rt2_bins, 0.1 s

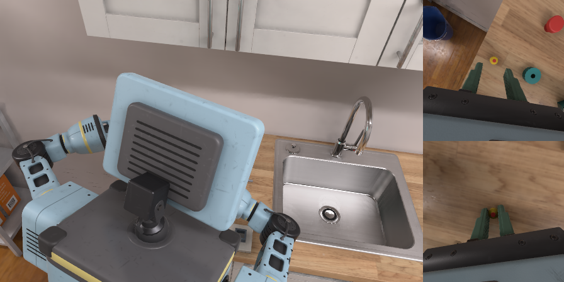R 430 112 15, 24 22 -95, 68 -74 0, 18. L 493 416 68, 27 17 -95, 54 -84 1, 41. Base. Camera -195 -261 1040, 64 31 -70, 45 -89 2

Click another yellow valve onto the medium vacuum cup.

0 128 127 136 128 128 128 235 128 128 128 128 128 128 160 128 128 128
